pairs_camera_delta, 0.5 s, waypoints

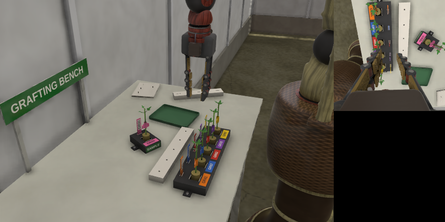R 93 -61 983, 1 88 47, -93 -17 33, 36. Base. Camera 669, -1 -88 -48

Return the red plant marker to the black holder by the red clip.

position x=-1 y=-2 z=-2 rotation rx=+0.1 ry=+0.1 rz=-0.2 grip=+14 | base forward=+0 left=+0 turn_left=+0.0
